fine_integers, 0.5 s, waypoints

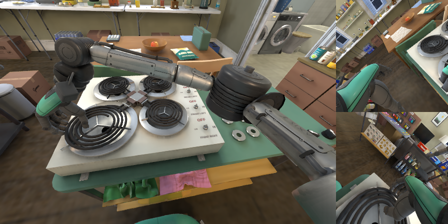R 442 209 895, -1 -2 -100, -17 99 -2, 45, tips 15 17 125, 21 78 125, 4 76 125, -13 73 121, -27 73 109. L 517 380 1024, 0 0 -100, -100 0 0, 96, tips 15 12 123, 21 -106 124, 4 -106 125, -13 -107 122, -28 -104 102. Base. Head -10 33. Camera 193 -15 1193, 67 -14 -73, -17 -98 4
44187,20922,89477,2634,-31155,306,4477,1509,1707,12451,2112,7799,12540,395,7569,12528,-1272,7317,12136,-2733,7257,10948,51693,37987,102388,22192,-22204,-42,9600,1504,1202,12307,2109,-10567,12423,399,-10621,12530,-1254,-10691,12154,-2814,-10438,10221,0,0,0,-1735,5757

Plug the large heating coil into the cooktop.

44454,20850,89507,2640,-31160,388,3020,1832,5805,11047,2081,5398,11939,469,6255,12122,-1195,6740,11988,-2726,7241,10947,51678,38005,102385,22193,-22204,-42,9600,1504,1202,12307,2109,-10566,12423,399,-10620,12530,-1254,-10691,12154,-2814,-10438,10222,0,4,2,-1731,5750
